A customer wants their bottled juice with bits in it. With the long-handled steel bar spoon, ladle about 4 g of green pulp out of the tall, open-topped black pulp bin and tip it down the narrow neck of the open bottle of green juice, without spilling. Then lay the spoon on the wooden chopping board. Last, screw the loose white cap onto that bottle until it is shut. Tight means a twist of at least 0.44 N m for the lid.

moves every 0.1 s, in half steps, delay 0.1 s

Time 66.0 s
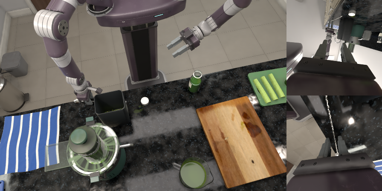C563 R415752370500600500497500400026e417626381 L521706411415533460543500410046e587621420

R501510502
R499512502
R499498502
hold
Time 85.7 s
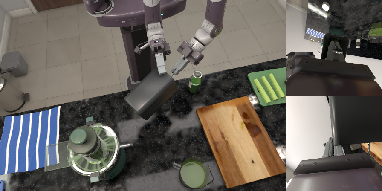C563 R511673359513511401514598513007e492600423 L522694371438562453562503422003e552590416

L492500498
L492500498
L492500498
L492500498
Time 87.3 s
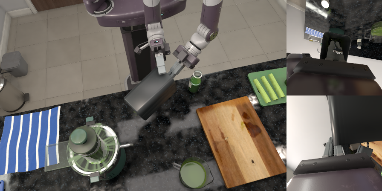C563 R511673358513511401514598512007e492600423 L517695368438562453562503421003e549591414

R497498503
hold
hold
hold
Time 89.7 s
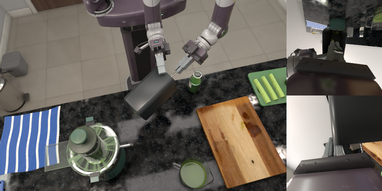C563 R511673359513511401514598513007e492600423 L526690372430545445558492419003e561595416

L534510552519488520500
L534514552516488522500
L538518547504494516500
L544520540491500508500
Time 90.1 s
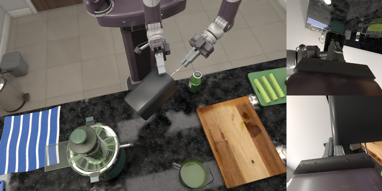C563 R511673358513511401514598513007e492600423 L534692382429543445564508424003e571597421

L548520535484504504500
L549520531481504501500
L547516533483504501500
L542512534489502501500
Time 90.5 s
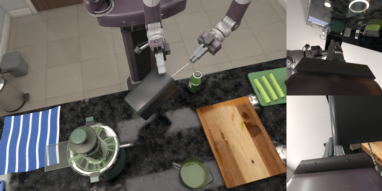C563 R511673359513511401514598513007e492600423 L544696389426534442563503422003e584606426

L538506532493502502500
L533504531495500503500
L525502522497500503500
L514500515
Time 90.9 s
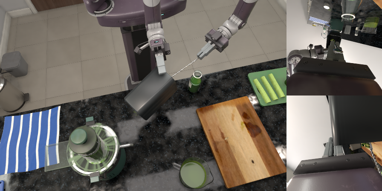C563 R511673359513511401514598513007e492600423 L553698396425529441562499421003e593611433

L506500508
hold
hold
hold
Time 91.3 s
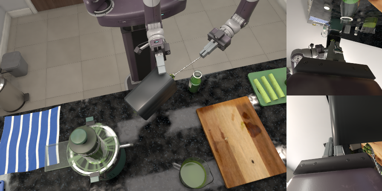C563 R511673359513511401514598513007e492600423 L555698398425528441562499421003e595612435

L501498504
L506498508
L514498515
L523500521
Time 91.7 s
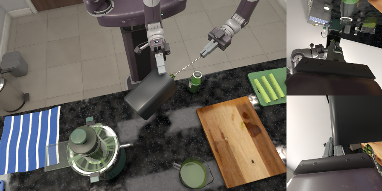C563 R511673359513511401514598513007e492600423 L556698398425528441562499421003e595612436

L530504532498496499500
L532508539500492500500
L530514547500488500500
L526518552500484500500
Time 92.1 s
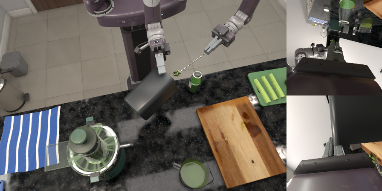C563 R511673359513511401514598513007e492600423 L562700404427528438564499423003e599614443

L524520553500480500500
L522520553502478499500
L520520552502478499500
L519520549502480501500
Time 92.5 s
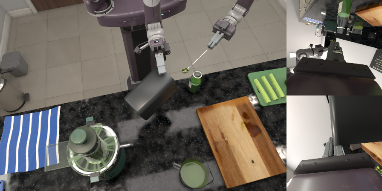C563 R511673359513511401514598513007e492600423 L568704414436528429574499433003e604617456

L517520547500480500500
L518520545501480498500
L514518538502484499500
L510514528502488501500
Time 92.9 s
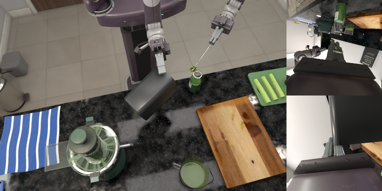C563 R511673359513511401514598513007e492600423 L572708424447529420583499445003e607622471

L504512516
L500510506
hold
hold
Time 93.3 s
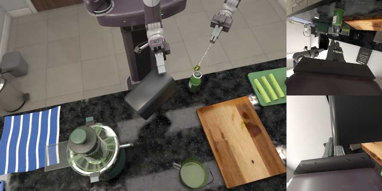C563 R511673359513511401514598513007e492600423 L574711428452529418586500449003e607625477

hold
hold
L496500501502498501500
L493500502503496503500
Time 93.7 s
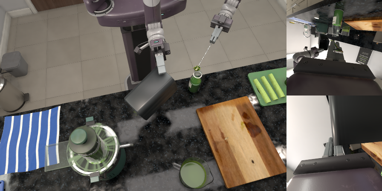C563 R511673359513511401514598513007e492600423 L574712428452530418586500449003e607625477

L491502503508496509500
L488502505511496512500
L486502506512494514500
L486500506514492515500
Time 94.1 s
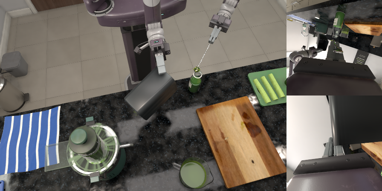C563 R511673359513511401514598513007e492600423 L572712428452532418588509453003e607625477

L486496506516492517500
L486492506515492519500
L486492506513492519500
L488492507513494519500
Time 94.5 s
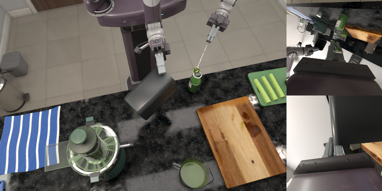C563 R511673359513511401514598513007e492600423 L570712429453535419588525460003e606623478

L488490507513494519500
L486490506513492519500
L486490504511492518500
L486490504512492516500
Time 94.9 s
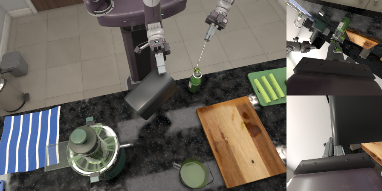C563 R511673359513511401514598513007e492600423 L567710430453536420586541468003e606620479

L488488505512492516500
L491490503512494516500
L493492502507496511500
L494494500505498506500
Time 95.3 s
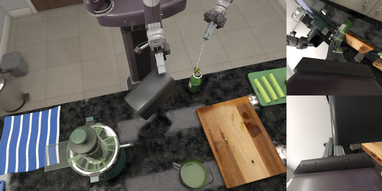C563 R511673359513511401514598513007e492600423 L566709431452538421582553476003e605618479

hold
hold
hold
hold
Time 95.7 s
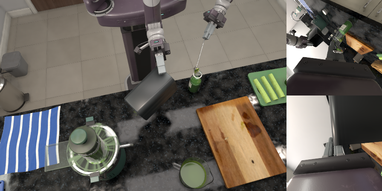C563 R511673359513511401514598513007e492600423 L565708431452538421581554477003e605617479

hold
hold
hold
hold
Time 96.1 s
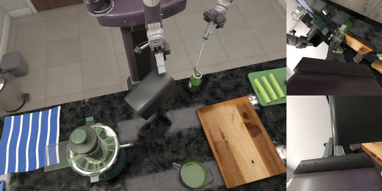C563 R511673359513511401514598513007e492600423 L565708431452538421581554477003e605617479

hold
hold
hold
hold
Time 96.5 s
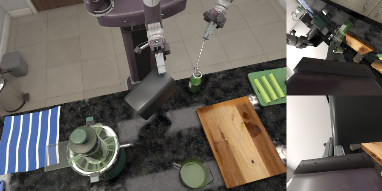C563 R511673359513511401514598513007e492600423 L565708431452538421581554477003e605617479

hold
hold
hold
hold
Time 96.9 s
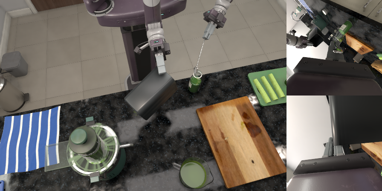C563 R511673359513511401514598513007e492600423 L565708431452538421581554477003e605617479

hold
hold
hold
hold
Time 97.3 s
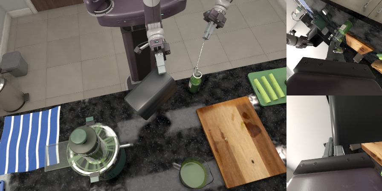C563 R511673359513511401514598513007e492600423 L565708431452538421581554477003e605617479

hold
hold
hold
hold
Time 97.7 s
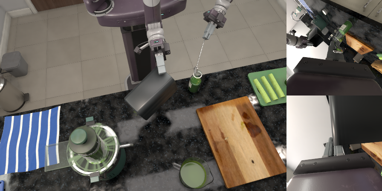C563 R511673359513511401514598513007e492600423 L565708431452538421581554477003e605617479

hold
hold
hold
R488486498501504498500 L498486501500498500500
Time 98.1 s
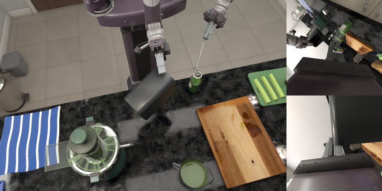C563 R511673359513511401514598513007e492600423 L565708431452538421581554477003e605617479

R476474495501512496500 L499472498
R457456491503520490500 L507464477498492491500
R441442487502528486500 L516468453497486482500
R434436484503532482500 L524476434495480475500
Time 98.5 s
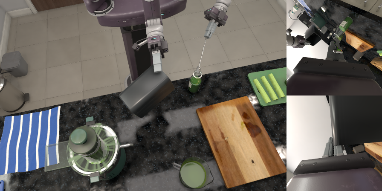C563 R505667357504513401520597514007e488595424 L567703428457540419584551481003e603612477

R431438486504534480500 L529486425494476471500
R433448488504532478500 L534492422495474469500
R434458491503530478500 L534494422495474469500
R435470493502530473500 L535494419495474469500
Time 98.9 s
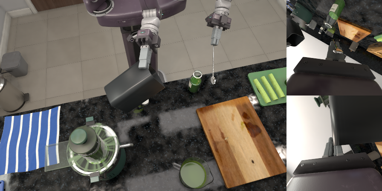C563 R492656354484519403537592511007e479584426 L573701412479544413594533494003e599607464

R437484496502528471500 L534494414497474470500e467498396
R440500499503526470500 L535496406500474471500e452496383
R441514501501522469500 L534502400502474473500e438496379
R443528502502520467500 L532508395504476478500e428496384
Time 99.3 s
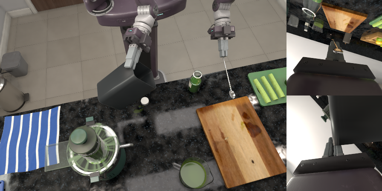C563 R480654353470526408557582505007e472579427 L581701394504546411599513511003e592606442

R446538505502518467500 L526512393509480484500
R450546506502516465500 L522516394513484491500
R452552508500514465500 L517522394515486498500
R453556509501512463500 L514526398518486503500
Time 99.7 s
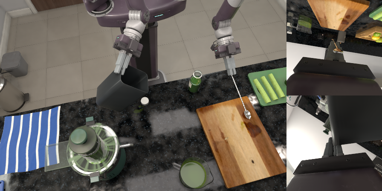C563 R469663353467536413576564498007e469580425 L587705371520552417597502524003e577605422

R454562507503510463500 L512528397520488504500
R453568505503506461500 L510528397521490506500
R451572502503504461500 L511528395521490506500
R451574502503502461500 L512528397521490506500
